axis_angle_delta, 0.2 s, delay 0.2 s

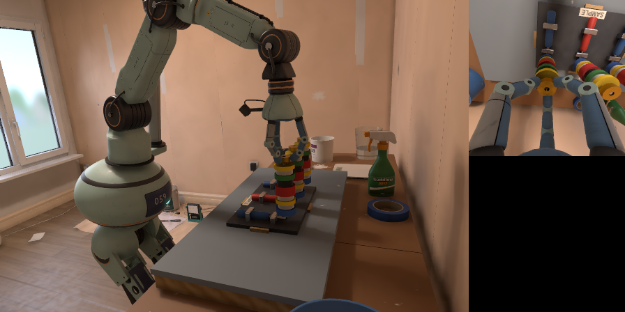R 531 -112 1000, 0 0 -100, 41 91 0, 26, tips 0 -21 147, 17 10 146, -18 12 146. Base. Camera 713 -818 1196, -39 88 -25, 92 38 -8

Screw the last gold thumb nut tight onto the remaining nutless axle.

position: -0.1 -0.1 0.0; rotation: 0.00 0.00 -1.00 55.7; gripper: 1.1; thumb: 0.0 1.1 -0.5; index: -1.1 -0.6 -0.5; middle: 1.3 -1.1 -0.7
base: 0.0 0.0 0.0
